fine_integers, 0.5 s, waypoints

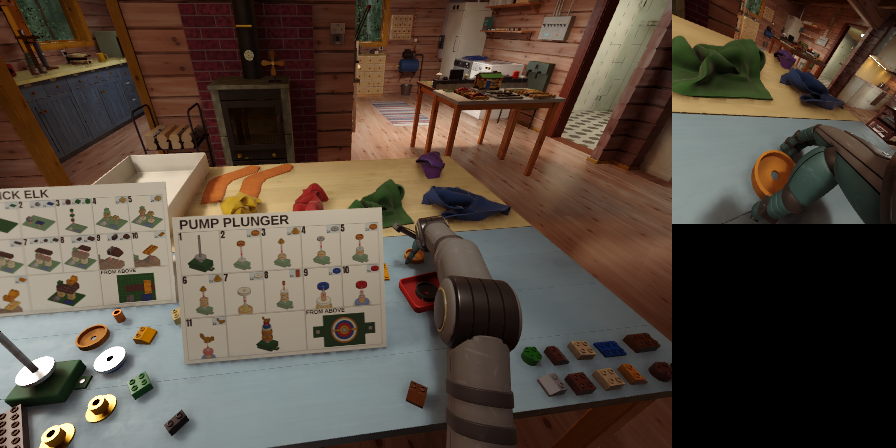R 677 -141 796, 22 22 -95, 70 -72 0, 69, tips 13 -2 105, 20 80 105, 5 80 105. Base. Head -5 34. Camera 28 151 1357, 83 -7 -56, -9 -100 0
67658,-14133,79579,-27679,-11265,-4424,6912,1258,-160,10456,1969,8002,10540,533,8022,10547,0,0,0,-863,5941

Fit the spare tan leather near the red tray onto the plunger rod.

67665,-14127,79561,-27678,-11266,-4427,5379,1272,621,10462,1964,7103,10540,529,7139,10548,6,-12,1,-840,5932
